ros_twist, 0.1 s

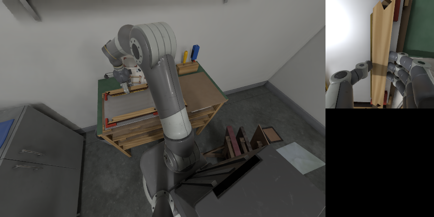R 641 72 76, 0 0 -100, 98 -20 0, 34, tips 0 -29 175, 30 28 178, 0 28 178, -30 28 178. Base. Head -29 56. Camera 17 122 663, 48 -28 -83, -49 -87 0

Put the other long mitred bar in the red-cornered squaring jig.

twist: {linear: {x: 0.009, y: -0.005, z: -0.045}, angular: {x: 0.00, y: 0.00, z: 0.00}}
gripper: {position: 0.019}
thumb: {thumb_x: 0.000, thumb_y: 0.000, thumb_z: 0.000}
index: {index_x: 0.000, index_y: 0.000, index_z: 0.000}
middle: {middle_x: 0.000, middle_y: 0.000, middle_z: 0.000}
ring: {ring_x: 0.000, ring_y: 0.000, ring_z: 0.000}
cmd_vel: {linear: {x: 0.000, y: 0.000}, angular: {z: 0.00}}
head: {pan: 0.00, tilt: 0.00}
